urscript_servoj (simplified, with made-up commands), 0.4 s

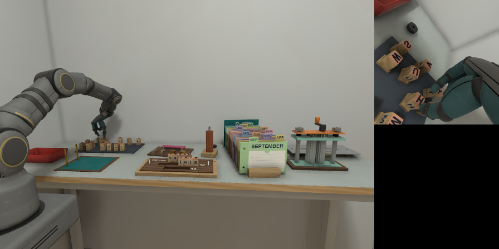R joints -3 49 -11 58 48 67 -104, 622 79 66, 17 -3 -98, 16 99 0, 12, tips 13 22 105, 13 56 105, 5 36 62. Torso joints 441. Base. Camera -308 -474 292, 98 12 -18, 12 -99 -2
servoj([-0.0558, 0.8571, -0.1873, 1.0077, 0.8421, 1.1764, -1.8138])
rq_move(217)
set_thumb([0.013, 0.022, 0.105])
set_index([0.013, 0.056, 0.105])
set_middle([0.005, 0.036, 0.062])
set_torso([0.441])
set_base([0.000, 0.000, 0.0000])

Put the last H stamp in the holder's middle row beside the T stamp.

servoj([-0.0554, 0.8594, -0.1919, 1.0162, 0.8492, 1.1720, -1.8252])
rq_move(218)
set_index([0.013, 0.057, 0.105])
set_base([0.000, 0.000, -0.0002])
